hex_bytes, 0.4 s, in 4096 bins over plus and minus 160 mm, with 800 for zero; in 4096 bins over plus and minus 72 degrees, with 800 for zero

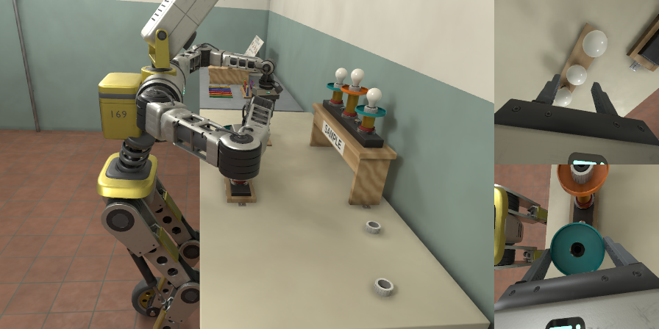R 16 482 1096, -20 85 48, 93 0 37, 97. L 108 509 1588, 0 100 0, -93 0 -37, 59. Base. Camera 618, 3 43 90, 100 -7 0

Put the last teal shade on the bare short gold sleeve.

7E47F48368008008004A7800800800800800800764800800800
